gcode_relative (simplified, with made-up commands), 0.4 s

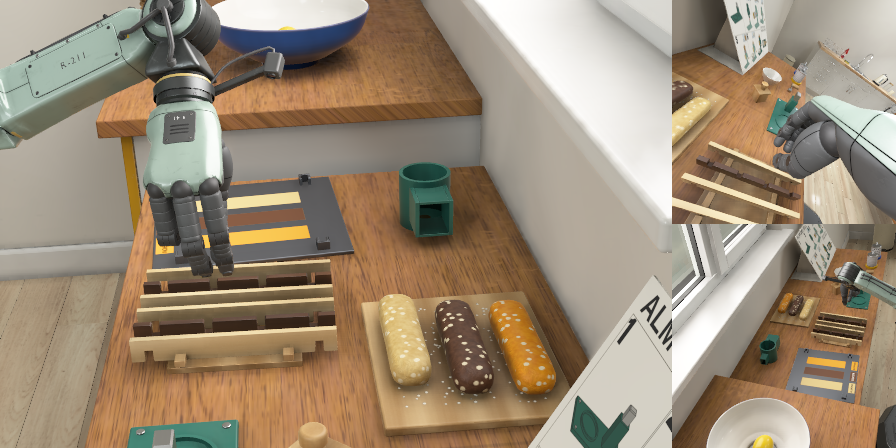R 483 -240 932, 7 -8 -99, -30 -95 6, 10, tips 19 41 148, 31 70 150, 8 71 149, -14 48 79. Camera 384 -1215 1433, 21 88 -44, 97 -25 -4

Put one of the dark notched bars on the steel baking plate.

G91 G1 X10.2 Y24.4 Z-27.5 A-0.3 B1.0 C4.4 S10.8
M100 (thumb) -0.4 -2.7 1.3
M100 (index) 0.5 2.0 0.2
M100 (middle) 0.5 0.6 1.2
M100 (ring) -0.5 0.0 1.8
